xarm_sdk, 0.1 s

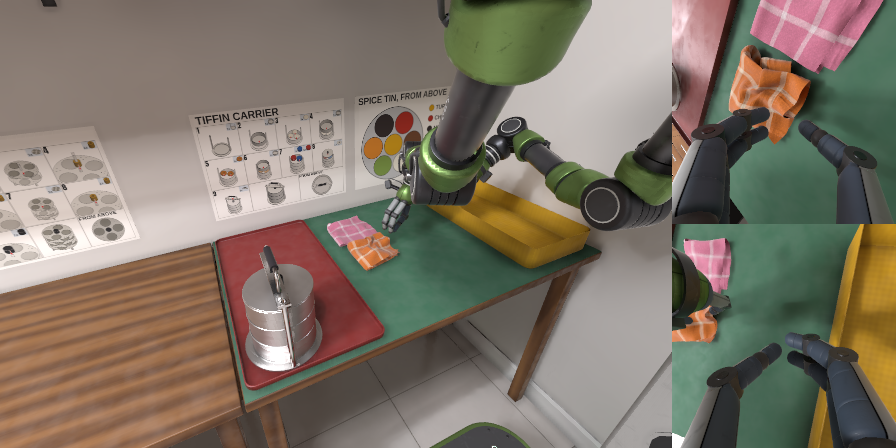R 564 -208 139, 40 23 -89, 29 -95 -12, 4, tips 0 -11 145, 12 10 146, -12 10 146. L 595 -14 65, -7 50 -86, 42 -77 -48, 32, tips 0 25 145, 12 -24 147, -12 -24 146. Base. Camera -114 466 570, 80 -33 -50, -40 -92 -4
right.set_servo_cartesian([563.6, -208.2, 139.0, -172.2, -26.7, 13.3])
right.set_gripper_position(28)
right.move_thumb(0.0, -11.2, 145.3)
right.move_index(11.5, 9.8, 146.4)
right.move_middle(-11.5, 10.4, 146.3)
left.set_servo_cartesian([594.7, -14.4, 64.9, -150.9, -9.3, 23.6])
left.set_gripper_position(215)
left.move_thumb(0.0, 24.8, 145.5)
left.move_index(11.5, -24.0, 146.6)
left.move_middle(-11.5, -24.3, 146.4)
base.move(0.0, 0.0, 0.0)

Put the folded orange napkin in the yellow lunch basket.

right.set_servo_cartesian([563.6, -208.1, 138.9, -172.3, -26.6, 13.3])
right.set_gripper_position(27)
right.move_thumb(0.0, -10.7, 145.5)
right.move_index(11.5, 10.1, 146.6)
right.move_middle(-11.5, 10.9, 147.0)
left.set_servo_cartesian([593.4, -14.4, 78.4, -150.8, -9.2, 23.7])
left.set_gripper_position(216)
left.move_thumb(0.0, 25.3, 145.3)
left.move_index(11.5, -23.7, 146.5)
left.move_middle(-11.5, -25.0, 146.6)
